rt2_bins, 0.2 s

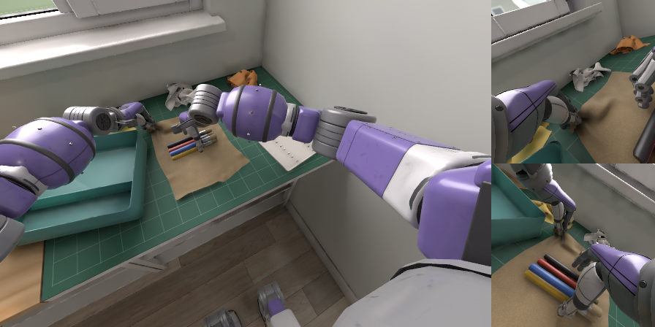R 597 -32 27, -2 8 -100, 98 21 0, 80, tips 15 -1 124, 22 95 125, 4 94 125, -13 95 122. L 714 88 26, 14 -23 -96, -93 30 -21, 0, tips 20 -42 126, 22 -54 127, 6 -41 122, -13 -47 122. Base. Head -23 56. Camera 152 -28 498, 51 -22 -83, -40 -92 0

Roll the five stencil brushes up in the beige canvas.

0 128 128 122 128 128 128 42 128 128 128 128 128 128 128 128 128 128 128 128 128 128 128 128 128 128 255 128 128 128 128 128 128 128 128 128 128 128 128 128 128 128 128 128
